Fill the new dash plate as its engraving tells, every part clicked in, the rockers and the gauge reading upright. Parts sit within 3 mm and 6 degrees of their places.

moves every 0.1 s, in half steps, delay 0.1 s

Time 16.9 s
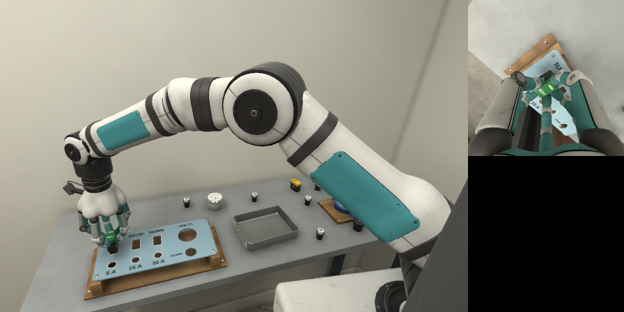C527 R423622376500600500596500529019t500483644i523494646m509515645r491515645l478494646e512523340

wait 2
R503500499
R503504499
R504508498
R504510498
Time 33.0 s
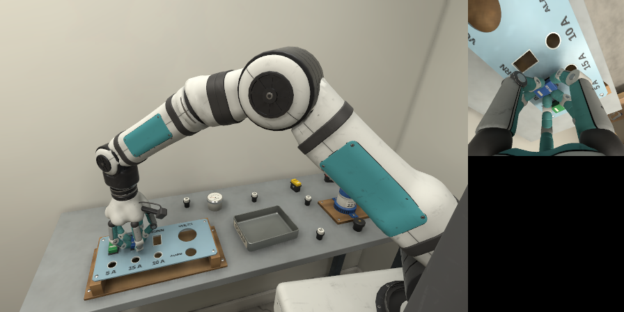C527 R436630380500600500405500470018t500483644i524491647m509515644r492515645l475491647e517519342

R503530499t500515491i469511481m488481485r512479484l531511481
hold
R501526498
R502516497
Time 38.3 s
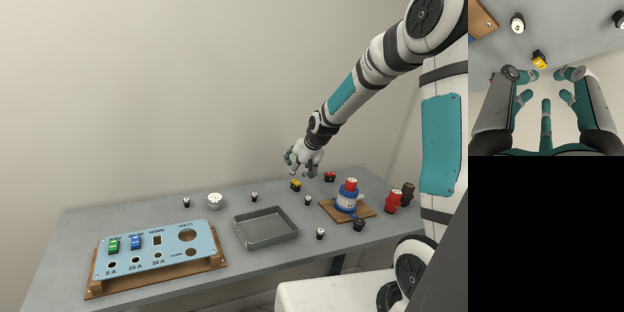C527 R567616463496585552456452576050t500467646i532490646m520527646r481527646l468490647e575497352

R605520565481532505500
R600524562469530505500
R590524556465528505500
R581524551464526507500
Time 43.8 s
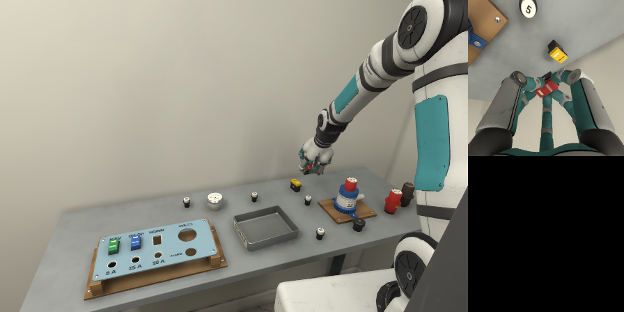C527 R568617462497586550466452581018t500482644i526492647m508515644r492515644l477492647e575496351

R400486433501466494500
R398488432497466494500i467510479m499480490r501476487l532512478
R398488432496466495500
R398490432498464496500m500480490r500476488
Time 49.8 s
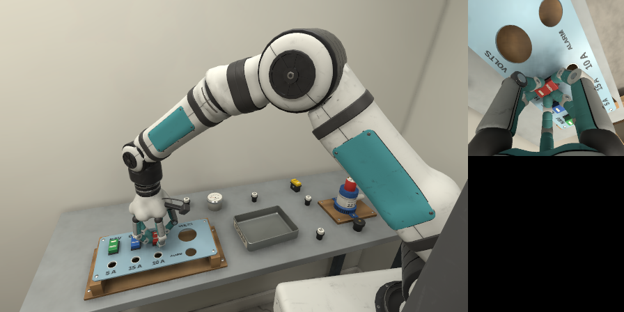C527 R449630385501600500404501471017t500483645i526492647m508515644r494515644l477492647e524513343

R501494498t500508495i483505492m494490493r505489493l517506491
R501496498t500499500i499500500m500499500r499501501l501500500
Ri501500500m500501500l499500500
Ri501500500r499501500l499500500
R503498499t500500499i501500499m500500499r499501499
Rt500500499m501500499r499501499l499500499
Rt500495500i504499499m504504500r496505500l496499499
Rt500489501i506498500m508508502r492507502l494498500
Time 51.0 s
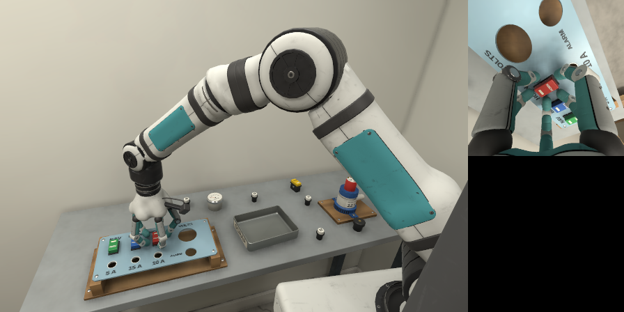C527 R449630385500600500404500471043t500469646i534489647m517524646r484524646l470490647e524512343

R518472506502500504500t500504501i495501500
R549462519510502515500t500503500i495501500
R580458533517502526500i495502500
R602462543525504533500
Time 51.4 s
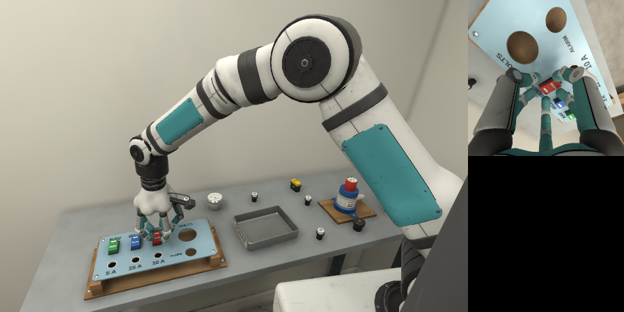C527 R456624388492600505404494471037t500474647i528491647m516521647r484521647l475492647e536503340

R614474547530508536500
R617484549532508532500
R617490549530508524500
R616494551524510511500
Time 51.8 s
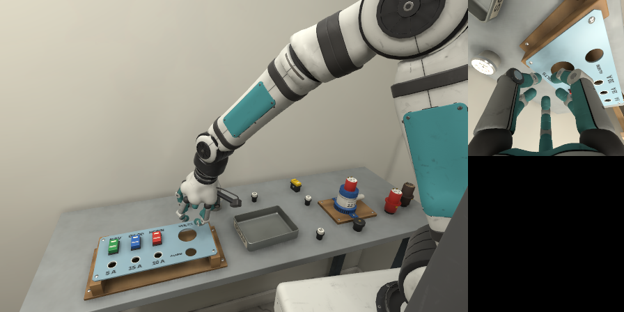C527 R480619400469591527407476472036t500474647i525492647m515521647r484521647l475492647e558492332

R617496554514510499500
R616500555507510492500
R616502555506512490500
R615504557506512490500
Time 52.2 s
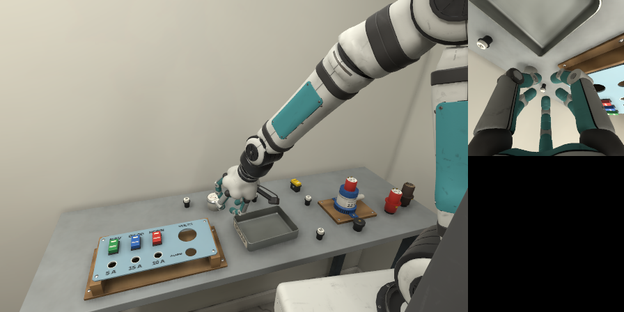C527 R505618412471588538405479477036t500474647i525492647m515521647r484521647l475492647e566490331

R618506556504510489500
R618508556504510489500
R618512556503512488500
R617514558495512485500
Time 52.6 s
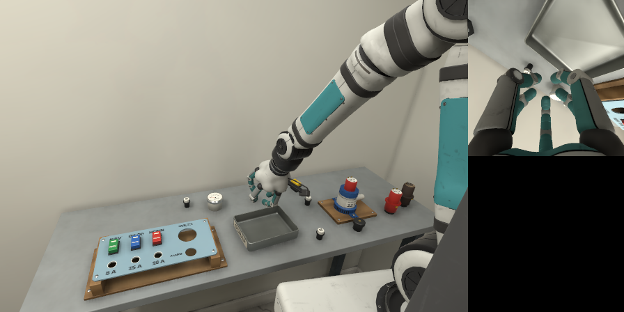C527 R530620424481588544402486484036t500474647i525492647m515521647r484521647l475492647e570490334

R617516558486510485500
R616522560471510483500
R609526559458510485500
R596530551451508488500
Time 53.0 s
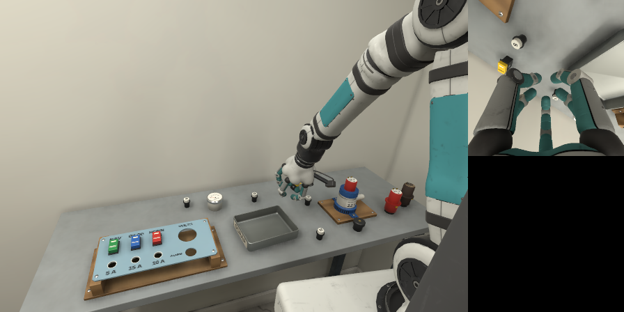C527 R555624437494595530400496493036t500474647i525492647m515521647r484521647l475492647e573495348

R578532541452506491500
R548528525467506493500
R524522511484504495500
R509510501494502499500
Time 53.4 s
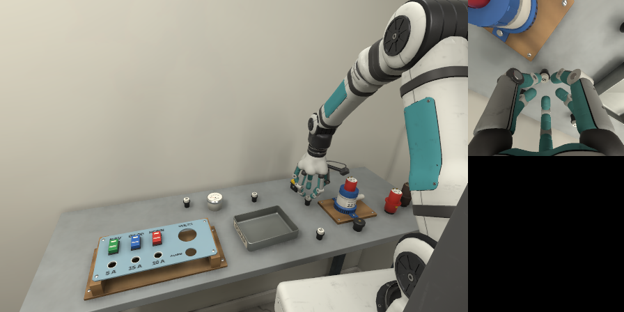C527 R569631444500600502400500498036t500474647i525492647m515521647r484521647l475492647e575504364

R503502499
hold
hold
hold
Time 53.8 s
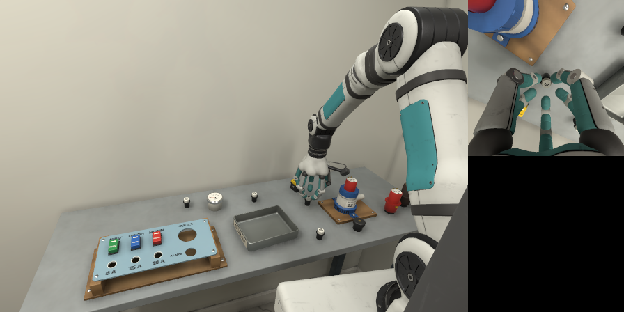C527 R570632444500600500400500499036t500474647i525492647m515521647r484521647l475492647e575505365

R501508498
R499516497
R499520497
R501518498
R503512499
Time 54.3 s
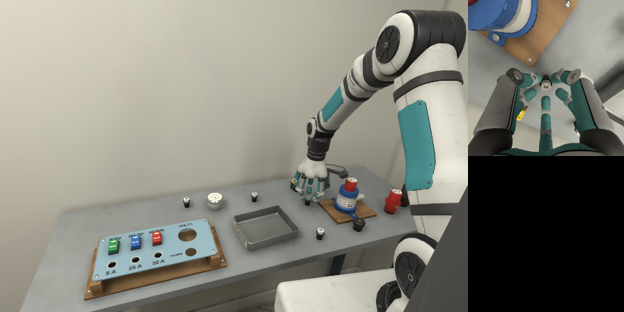C527 R570636444500600500400500499036t500474647i525492647m515521647r484521647l475492647e575506367

hold
R501498498
Rt500502500i498500500m499499500r502498500l502501500
Rt500505500i495502500m497496500r504496500l506502500
Rt500508500i492503500m495493500r505493500l509503500
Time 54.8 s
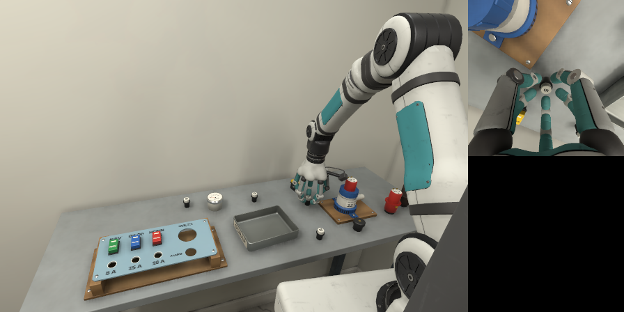C527 R570637444500600500400500499034t500475647i524492647m515521647r485520647l476492647e575507368

Rt500510500i490503500m493491500r506491500l511503500
Rt500509500i491503500m494492500l506502500
Rt500506497i491503495m495493495r506492495l509503495
Rt500513492i482506488m489485488r512485488l519506488
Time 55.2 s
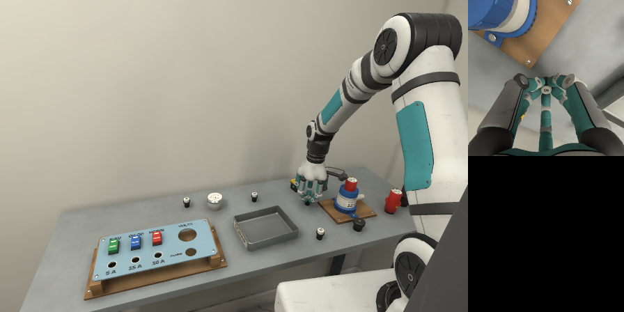C527 R570637444500600500400500499016t500484647i516495648m510513648r490513648l484495648e575507368

R501498498500498500500t500519487i474508481m484478480r517477480l527509480
R501498498t500520487i474508481m484477480r517477480l527509480
Rm484478481r516478481l526508481
Ri475509481
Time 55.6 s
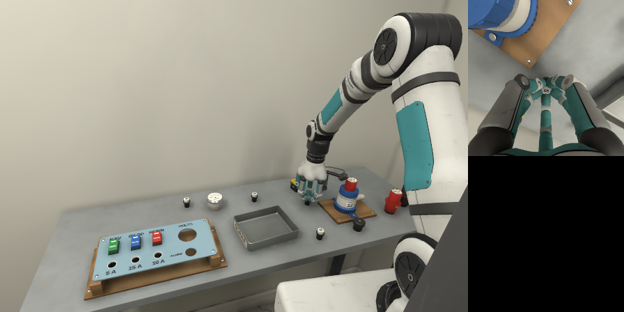C527 R569637444500600500400500498013t500486646i514495645m509512646r491511646l487496646e575507368

hold
hold
R499484497
R492468493504500500500
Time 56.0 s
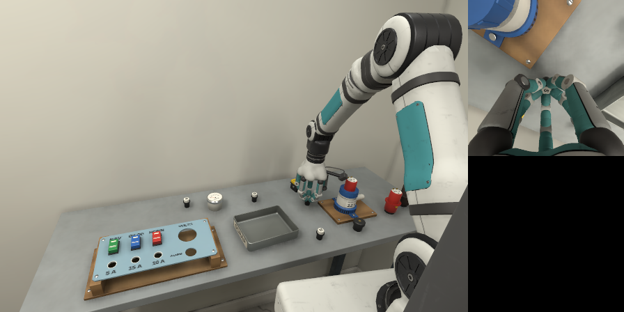C527 R569637444500600500400500498013t500486646i514495645m509512646r491511646l487496646e575506367

R471452479517500503500
R447440465532500505500
R425442450542500508500
R411454442545500514500
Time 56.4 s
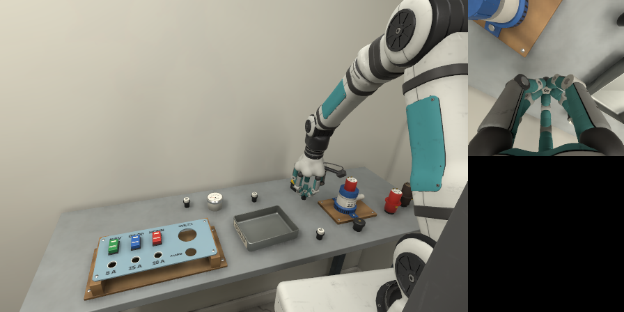C527 R561626439498598517400498498013t500486646i514495645m509512646r491511646l487496646e572495349

R405464441540500519500
R404470442533498519500
R401476443518496517500
R400480442503496515500
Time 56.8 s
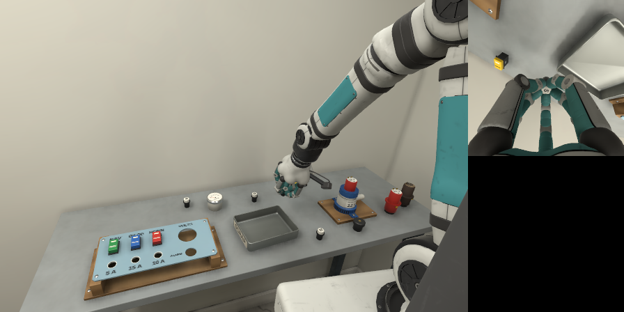C527 R539618427486589544401487495013t500486646i514495645m509512646r491511646l487496646e571490331

R398484441494496515500
R398486441492496514500
R397488443492496514500
R395490442490496513500
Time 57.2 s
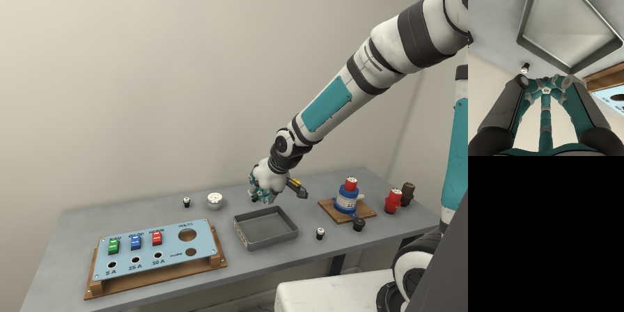C527 R516615414476588541403476493013t500486646i514495645m509512646r491511646l487496646e570489326

R396492440491496511500
R396494440491496511500
R397496443491496511500
R397498443491496511500
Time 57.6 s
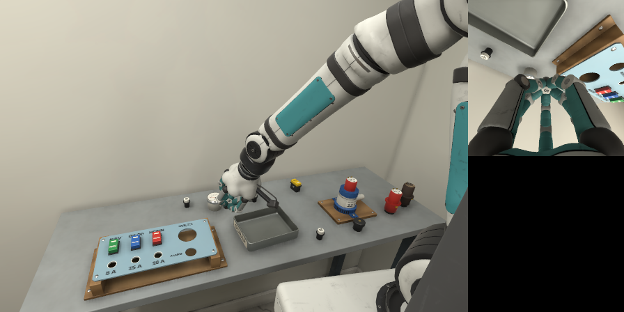C527 R493613401467588535406468492013t500486646i514495645m509512646r491511646l487496646e565489325

R395498442491496511500i475510481m485477481l525509481
R395500442491496511500
R395502442491496511500
R395504442491496508500
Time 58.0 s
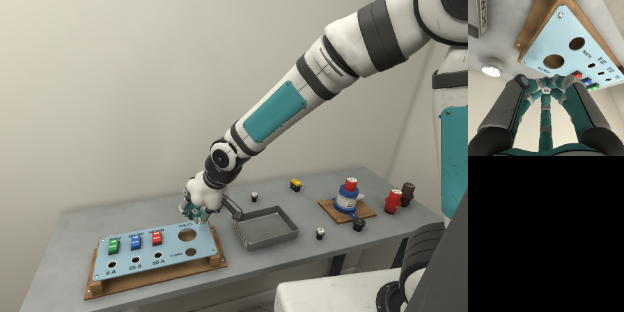C527 R470613388460587529409460492013t500486646i514495645m509512646r491511646l487496645e557491327

R395506442485496498500
R394508444479496484500
R398510446477498473500
R404514450476498465500
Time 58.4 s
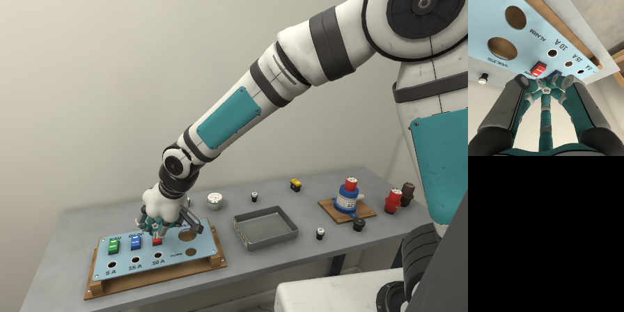C527 R446615375465592517406466495013t500486646i514495645m509512646r491511646l487496645e540498330

R418516458478500462500
R432518465483500462500
R450518474486500469500t500519487r517478481l525508482
R472518484492500482500
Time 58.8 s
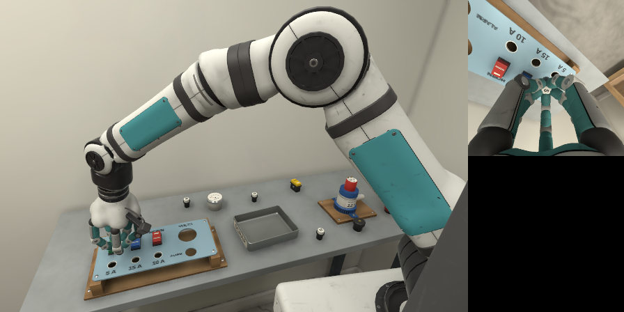C527 R430620365493600503400493498013t500486646i514495645m509512646r491511646l487496645e519514333

R489512491498500492500
hold
hold
hold
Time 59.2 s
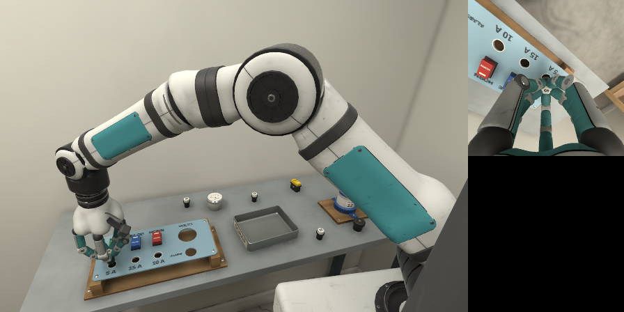C527 R427622364500600500400500498013t500486645i514495645m509512646r492511646l487496645e516517334

hold
R503504499
R503508499
R503508499
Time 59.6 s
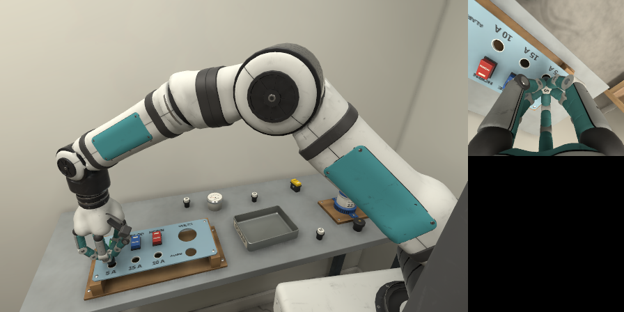C527 R427623364500600501400500498013t500486645i514495645m509512646r492511646l487496645e515517334

R501508498
R501508498
R503506499
R503502499
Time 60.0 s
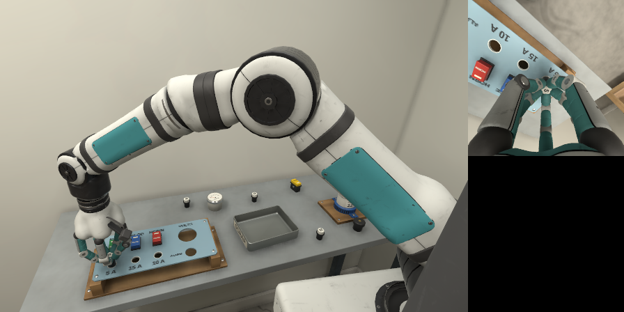C527 R427626364500600500400500498013t500486645i514495645m509512646r492511646l487496645e515518334

hold
hold
R503506499
R503514499498500499500
R503518499
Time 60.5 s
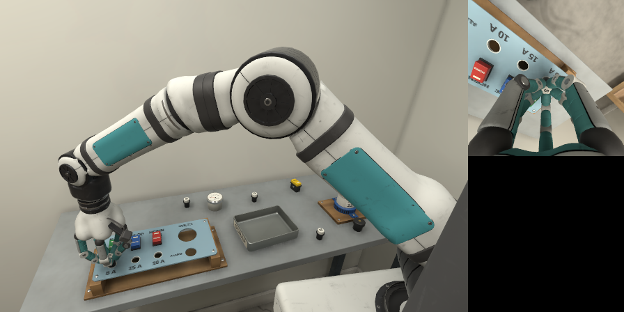C527 R427627364500600500400500498013t500486645i514495645m509512646r492511646l487496645e514519334

R503518499
R503518499
R503516499
R503522499
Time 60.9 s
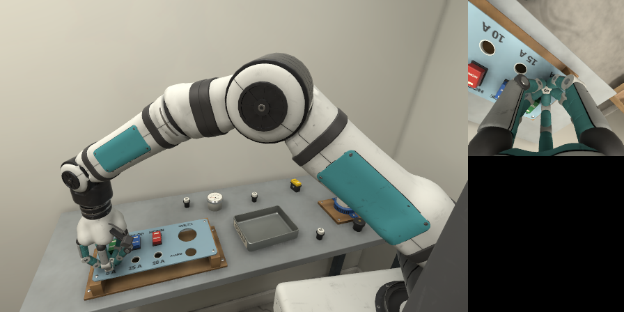C527 R427630364500600500400500498013t500486645i514495645m509512646r492511646l487496645e513520335

R503526499i475511482m484478481l524507483
R504528498t500518488i474509481r516478480l526508481
R503524499
R503514499
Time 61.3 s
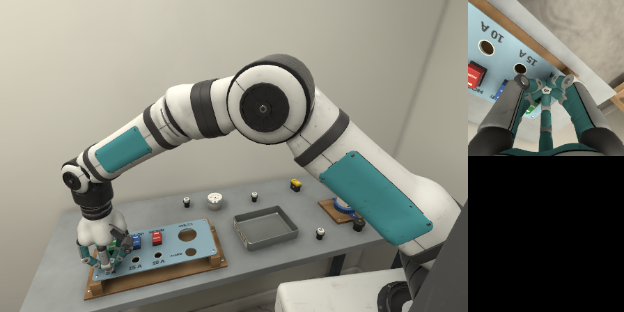C527 R427630364499600500400499498012t500486646i514495645m509512645r492511645l487496645e513521335

R503504499
R503498499500500500500
R503494499
R503492499
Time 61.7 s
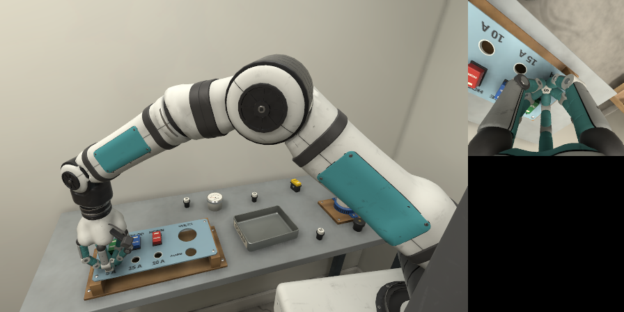C527 R427630364500600500400500498012t500486646i514495645m509512645r492511645l487496645e513520335

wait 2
R503494499t500510495i486505492m491488492r509488492l514505492
R503496499t500499500i499500500m500499500r500499500l501500500
R501498498i501500500m500501500r500501500l499500500
Rm500500499r500501499
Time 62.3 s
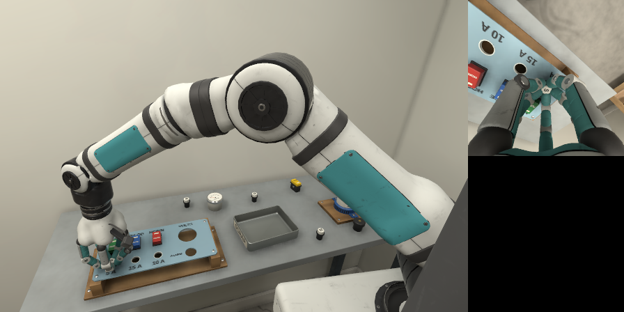C527 R427630364500600500400500498016t500484646i516494646m510513646r491512646l486495646e513520335

Rt500500499i500500499m500500499r500500499l500500499
Rt500499499i501500499m500501499r499501499l499500499
Rt500495500i504499500m503504500r497504500l495499500
Rt500494500i506499500m503505500r496505500l493498500
Rm503504501r497505501
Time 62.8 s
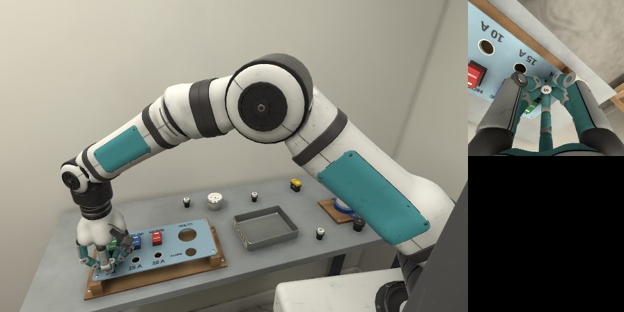C527 R427630364500600500400500498024t500479646i519493646m512516646r489515645l482494646e513520335

R505496499i503500501l497499501
R506484501t500500501i501500501
R508470509501500503500t500497501i503499501m502503501r498503501l497499501
R519458534507500516500m502503500l497499500
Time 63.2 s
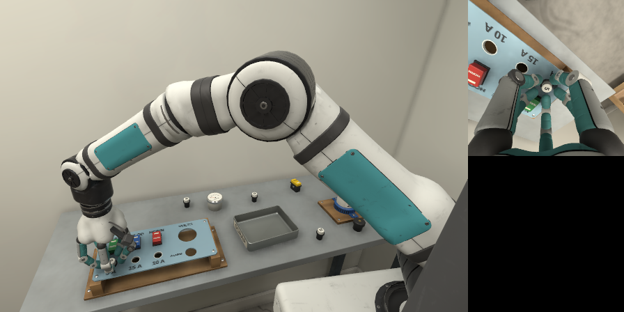C527 R427627365499600500400499498030t500477647i522493647m514518646r487519646l478493647e515518335

R532452560513500530500
R546460580519500539500
R552474594524500542500r499501500
R551486599526500538500
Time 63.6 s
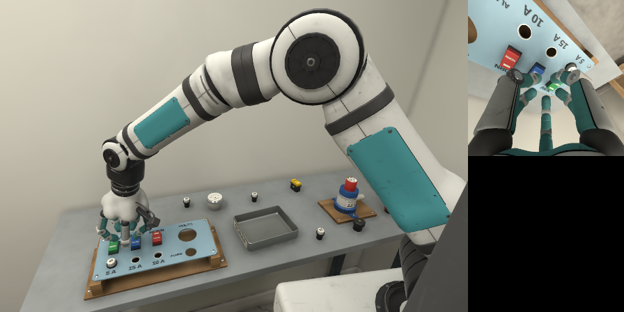C527 R435619382472595513404472496035t500474647i525492647m515521646r485521647l476492646e531505336

R552494602528502532500
R552500602524502518500
R549506602516502505500
R547510603503504488500
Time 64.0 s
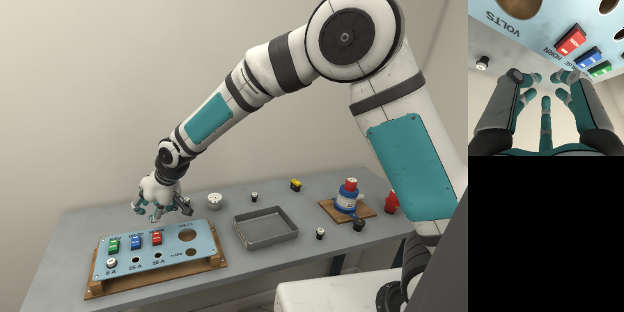C527 R446619406459587528409459491036t500474647i525492647m515521646r485521647l475492646e538502341

R546516605492504474500
R547522603482502467500
R544528599475500463500
R535530580473500463500
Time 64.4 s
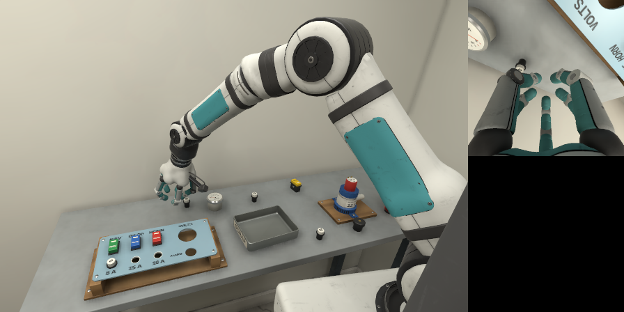C527 R456625428481597517402481496036t500474647i525492647m516521646r485521647l475492646e533514356

R525532561471500467500
R517528538479500476500
R511524518489500487500
R507512504494500494500
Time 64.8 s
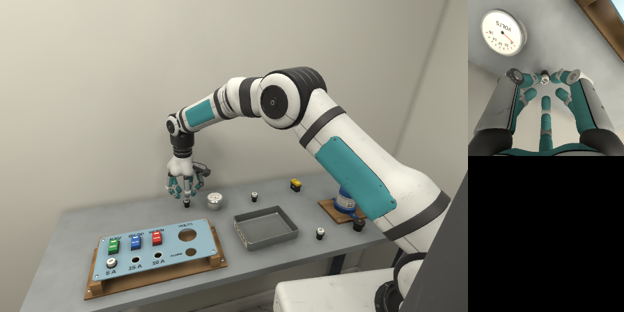C527 R460632438499600501400499498036t500474647i525492647m515521646r485521647l475492646e526531368

hold
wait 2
R501498498
hold
R501504498
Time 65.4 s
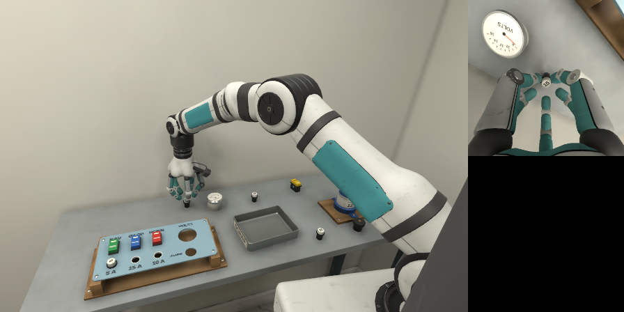C527 R460632438500600499400500498036t500474647i525492647m515521646r485521647l475492646e526532369

R502512497
R502518497
R502520497
R501514498
